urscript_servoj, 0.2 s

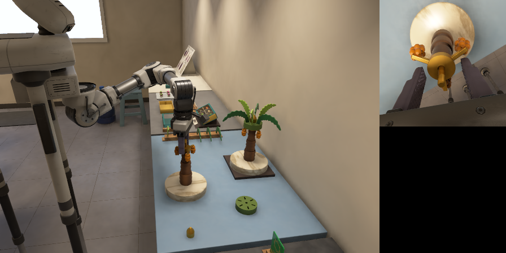R joints -18 107 80 115 71 91 -59, 560 -287 190, 1 -1 -100, -63 -78 0, 52. Torso joints 583. Base. Camera 204 -1087 674, 39 82 -41, 90 -43 0
servoj([-0.3212, 1.8672, 1.4044, 2.0039, 1.2411, 1.5851, -1.0277])
rq_move(135)
set_torso([0.583])
set_base([0.000, 0.000, 0.0000])

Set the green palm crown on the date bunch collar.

servoj([-0.3214, 1.8713, 1.3982, 2.0005, 1.2350, 1.5895, -1.0263])
set_base([0.000, 0.000, 0.0003])
